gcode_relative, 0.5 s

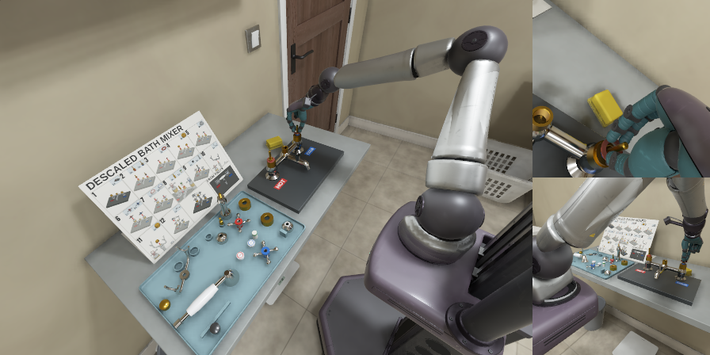R 595 -198 949, 0 2 -100, 100 7 0, 10, tips 14 33 125, 24 55 126, 6 61 126, -11 42 57, -22 41 52. Base. Camera 121 470 1504, 50 -50 -71, -76 -65 -9

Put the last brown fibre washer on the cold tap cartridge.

G91 G1 X0.7 Y-0.1 Z-7.2 A0.0 B0.0 C0.0 S0.0
